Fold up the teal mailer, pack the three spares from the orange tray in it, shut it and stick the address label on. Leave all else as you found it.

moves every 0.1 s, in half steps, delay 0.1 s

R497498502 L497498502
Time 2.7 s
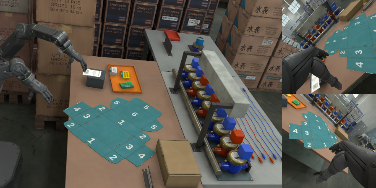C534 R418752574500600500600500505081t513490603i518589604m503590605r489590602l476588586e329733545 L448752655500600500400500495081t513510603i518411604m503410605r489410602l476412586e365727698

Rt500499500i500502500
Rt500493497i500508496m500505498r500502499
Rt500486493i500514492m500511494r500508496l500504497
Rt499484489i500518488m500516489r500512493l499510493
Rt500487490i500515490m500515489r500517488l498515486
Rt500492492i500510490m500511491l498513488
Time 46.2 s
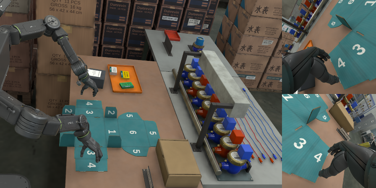C534 R486793527486598485599514500060t513503605i518576605m503576605r489576602l477577591e433708479 L467793658482598511405486472061t513497604i518424605m503424605r489424603l477424591e402706687

R481526453496524498500e489520486 L467526542504476500500e481524512
R492510479497510499500
hold
hold
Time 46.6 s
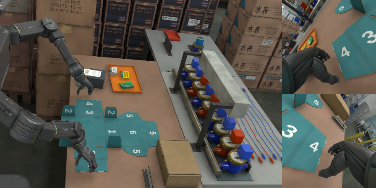C534 R483798519485598485598513486060t513503605i518576605m503576605r489576602l477577591e430710475 L462797665481598510410486459061t513497604i518424605m503424605r489424603l477424591e398711690

hold
R497514502 L497514495
R496528505 L498528492
R498540508 L498540489
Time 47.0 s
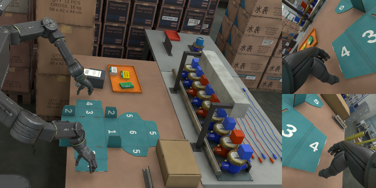C534 R483799519484598485598514486060t513503605i518576605m503576605r489576602l477577591e430711476 L462798665481598511410487459061t513497604i518424605m503424605r489424603l477424591e398711690

R499542510 L500544488
R497532518 L501532478
R493516528 L503518470
R492502526 L501500471
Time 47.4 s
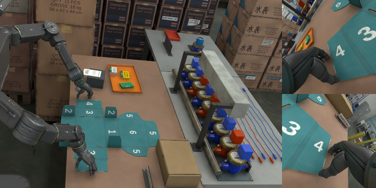C534 R483804521485598485598513486060t513503605i517576605m503576605r489576602l477577591e432714478 L462804662481598511410487458061t513497604i517424605m503424605r489424603l477424591e400715688

R494492518 L500492481
R497484511 L500482488
R497474511 L501472490
R496462512i503497500e503478501 L499462487i504503501
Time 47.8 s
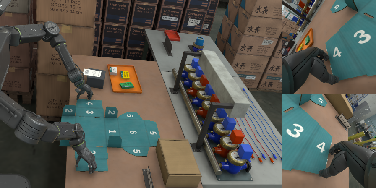C534 R483803523484598484598513485062t513503605i515578605m503576605r489576602l477577591e433715480 L463803660480597511410487458062t513497604i514422605m503424605r489424603l477424591e401715687

R493452519i504496501e504472502 L499454479i505504501e504474500
R493444530i505495501 L502444468
R491438543i506494501 L505438455i506506501
R490440560i507492501 L507440439i507507501
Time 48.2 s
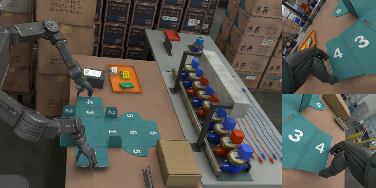C534 R482796525485598484598513484062t513503605i513580605m503576605r489576602l477577591e433711479 L463796658481597511411487457063t513497604i514421605m503424605r489424603l477424591e401712688

R488448571i508492501 L510448428i508508501
R486462577i509490501 L511462423i509509501
R489480573i509490501 L511480427i509511501
R491494557i509489501 L509494443i509511501e533492470
